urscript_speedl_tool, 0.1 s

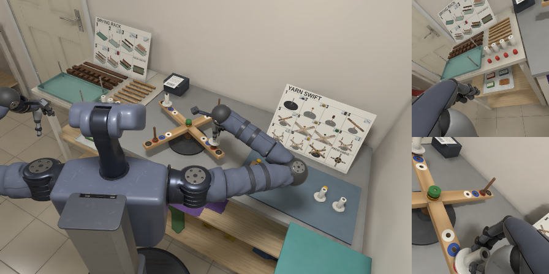R 97 824 871, -6 100 -2, 24 3 97, 13, tips 15 32 124, 24 59 125, 6 60 126, -10 43 56, -22 42 51. L -581 766 831, 0 100 0, -1 0 -100, 96, tips 15 12 123, 21 -106 124, 4 -106 125, -13 -107 122, -28 -104 102. Base. Camera 1009, 5 69 72, 100 -7 0

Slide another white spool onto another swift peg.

speedl(in_tool([-0.002, 0.005, 0.063, 0.00, 0.00, 0.00]), a=5) # right
rq_move(255) # right
set_thumb([0.000, 0.000, 0.000]) # right
set_index([0.000, 0.000, 0.000]) # right
set_middle([0.000, 0.000, 0.000]) # right
set_ring([0.000, 0.000, 0.000]) # right
set_little([0.000, 0.000, 0.000]) # right
speedl(in_tool([0.000, 0.000, 0.000, 0.00, 0.00, 0.00]), a=5) # left
rq_move(0) # left
set_thumb([0.000, 0.000, 0.000]) # left
set_index([0.000, 0.000, 0.000]) # left
set_middle([0.000, 0.000, 0.000]) # left
set_ring([0.000, 0.000, 0.000]) # left
set_little([0.000, 0.000, 0.000]) # left
set_base([0.000, 0.000, 0.00])
